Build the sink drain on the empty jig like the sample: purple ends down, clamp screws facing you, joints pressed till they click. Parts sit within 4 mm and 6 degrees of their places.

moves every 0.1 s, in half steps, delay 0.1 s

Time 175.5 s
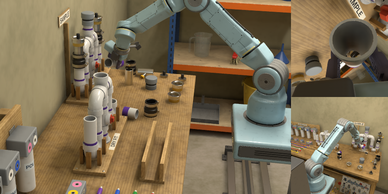C525 R475697741475591534429459557041e556610709

R496484430481516530500
R495484432481514530500
R494484430481514530500
R496484430478514528500
R497486432478514528500
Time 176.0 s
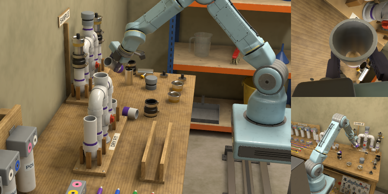C525 R473693722454586522451454574041e561601701

R497486432478512528500
R496484428476512526500
R496484430474512525500
R496486428474510525500
R496486426474510525500
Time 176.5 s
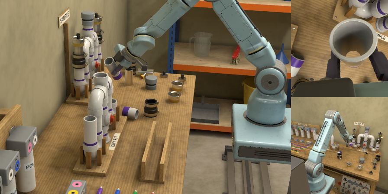C525 R472689703435575510471463588041e564595687

R498484425472510525500
R497486423471508523500
R497486421471508521500
R496488417469508521500e501498457
R498490413469506521500
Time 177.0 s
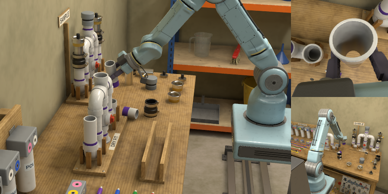C525 R471685681420560497485485598041e565593675

R498496415473504519500
R500500425478502514500
R501510445487502508500
R500516465494500503500
R499514482
